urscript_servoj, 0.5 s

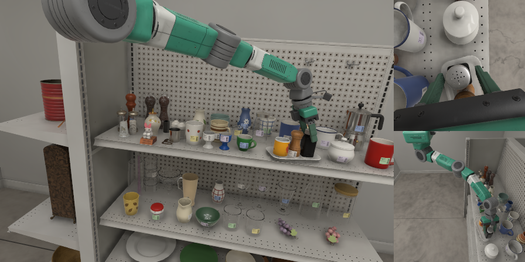R joints 28 86 114 33 62 52 -156, 514 -549 89, 7 -38 -92, -98 -19 0, 64. Torso joints 451. Base. Camera -419 -268 358, 94 15 -31, 18 -98 6
servoj([0.4865, 1.4976, 1.9959, 0.5803, 1.0822, 0.9107, -2.7188])
rq_move(107)
set_torso([0.451])
set_base([0.000, 0.000, 0.0000])

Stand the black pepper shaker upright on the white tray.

servoj([0.4490, 1.5788, 1.9946, 0.6703, 1.0820, 0.9434, -2.7721])
set_base([0.000, 0.000, 0.0001])
